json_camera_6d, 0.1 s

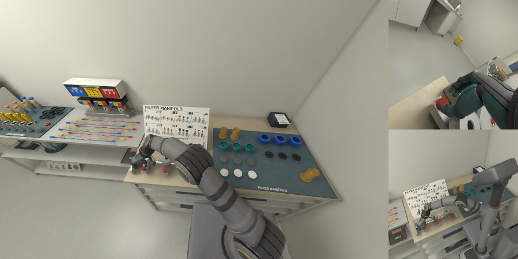R -295 206 721, 0 69 72, -99 10 -10, 29, tips 13 19 105, 18 60 105, 3 60 105. Base. Camera 1550, 0 -69 -73
{"arm": {"position": [-0.295, 0.206, 0.721], "rotation": [0.137, 0.718, -0.682, -0.991, 0.098, -0.097], "gripper": 0.029, "thumb": [0.013, 0.019, 0.105], "index": [0.018, 0.060, 0.105], "middle": [0.003, 0.060, 0.105]}, "base": [0.000, 0.000, 0.000]}

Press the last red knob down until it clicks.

{"arm": {"position": [-0.314, 0.210, 0.721], "rotation": [0.145, 0.718, -0.681, -0.989, 0.104, -0.101], "gripper": 0.034, "thumb": [0.013, 0.016, 0.105], "index": [0.018, 0.062, 0.105], "middle": [0.003, 0.062, 0.105]}, "base": [0.000, 0.000, 0.000]}
